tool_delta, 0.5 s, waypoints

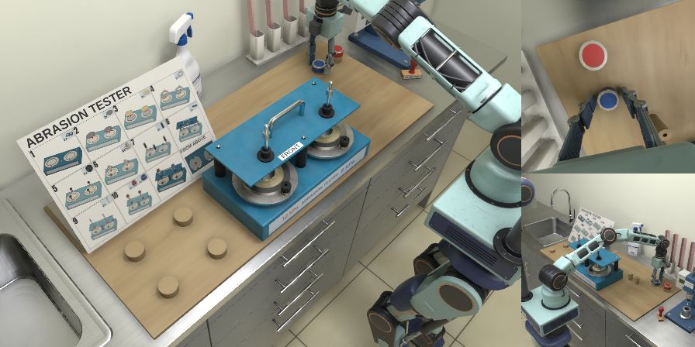R 199 961 1274, 1 100 -1, 69 -1 -72, 58. Base. Camera 1002, 1 76 65, 100 -1 0

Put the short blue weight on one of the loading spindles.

R500500504500500500460
